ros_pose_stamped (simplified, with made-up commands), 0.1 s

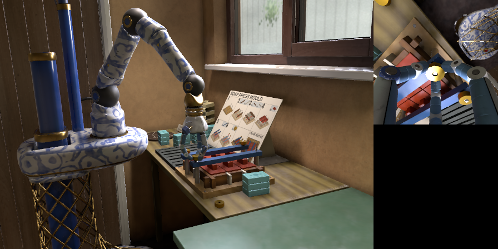R 316 -349 109, 0 0 -100, -32 95 0, 26, tips 0 -21 145, 17 10 146, -19 11 146. Base. Camera -92 -1375 468, 34 92 -21, 93 -35 -4
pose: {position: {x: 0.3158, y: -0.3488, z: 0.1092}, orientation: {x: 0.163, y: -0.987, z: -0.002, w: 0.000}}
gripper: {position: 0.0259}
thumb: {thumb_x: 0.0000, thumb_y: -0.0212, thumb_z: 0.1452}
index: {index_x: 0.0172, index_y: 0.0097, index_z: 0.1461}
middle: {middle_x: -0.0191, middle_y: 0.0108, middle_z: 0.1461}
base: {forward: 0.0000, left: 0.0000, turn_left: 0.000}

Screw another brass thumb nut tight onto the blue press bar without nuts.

pose: {position: {x: 0.3161, y: -0.3474, z: 0.1091}, orientation: {x: -0.023, y: -1.000, z: 0.000, w: 0.004}}
gripper: {position: 0.0111}
thumb: {thumb_x: 0.0000, thumb_y: -0.0134, thumb_z: 0.1419}
index: {index_x: 0.0055, index_y: 0.0043, index_z: 0.1410}
middle: {middle_x: -0.0088, middle_y: 0.0040, middle_z: 0.1417}
base: {forward: 0.0001, left: 0.0002, turn_left: 0.000}
